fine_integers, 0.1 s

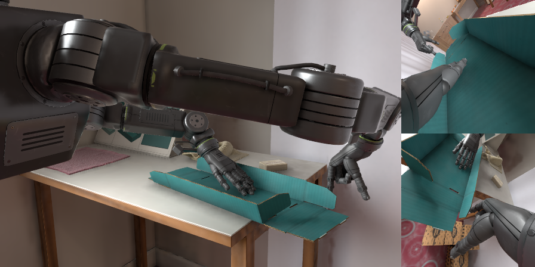R 537 -458 790, -11 -18 -98, 52 83 -21, 61, tips 13 -11 103, 13 89 104, 5 37 62, -8 34 55, -18 33 50. L 543 -146 727, 8 -6 -99, 21 98 -4, 25, tips 46 -87 62, 22 -121 81, 4 -129 85, -15 -121 82, -33 -103 72. Base. Camera -263 -597 1082, 82 53 -20, 54 -84 -1
53698,-45839,79026,-8428,-29506,3100,6104,1266,-1079,10315,1264,8903,10379,531,3669,6201,-837,3355,5520,-1817,3288,5014,54312,-14628,72686,3175,30394,-819,2496,4634,-8712,6239,2220,-12059,8109,363,-12878,8543,-1472,-12128,8225,-3308,-10292,7230,0,0,0

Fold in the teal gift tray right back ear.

53584,-45802,78475,-8431,-29510,3101,6053,1283,-1023,10304,1336,8936,10379,532,3667,6137,-846,3361,5452,-1797,3290,5022,54250,-14299,71948,3303,30406,-128,999,4643,-8707,6241,2193,-12032,8140,865,-10496,10350,-1465,-12122,8233,-3317,-10333,7096,-1,-4,-3
